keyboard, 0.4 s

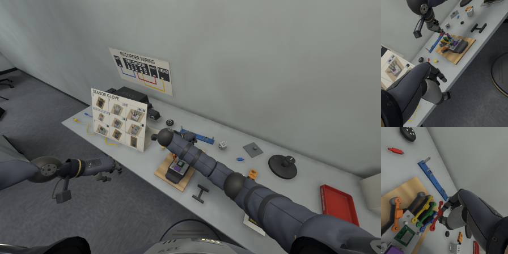R -1 584 378, 35 93 -14, 37 0 93, 4, tips 15 33 124, 16 59 126, 7 44 63, -10 42 56, -22 41 51. L -330 547 210, 0 100 0, -77 0 -64, 14, tips 15 -27 124, 16 -67 126, 6 -44 74, -10 -40 66, -21 -39 59. Base. Head 0 48. Camera 689, 0 74 67, 100 0 0

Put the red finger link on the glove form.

R> a44 f25 w17 x4 L> x1
